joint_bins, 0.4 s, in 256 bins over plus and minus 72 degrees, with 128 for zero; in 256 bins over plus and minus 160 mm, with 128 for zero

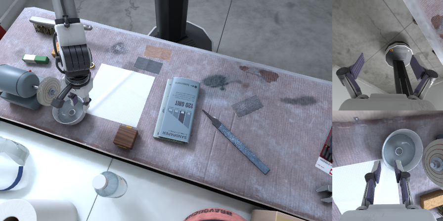R joints 120 47 68 -56 -41 46, 545 -699 982, 3 -32 -95, -75 -63 19, 30. L joints 130 0 64 0 -65 0, 681 246 1176, 0 0 -100, 0 -100 0, 96. Torso joints 769. Camera 956 -574 1664, -35 16 -92, 45 89 -1

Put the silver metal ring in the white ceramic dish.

116 126 119 142 133 106 71 128 128 128 128 128 128 255 128
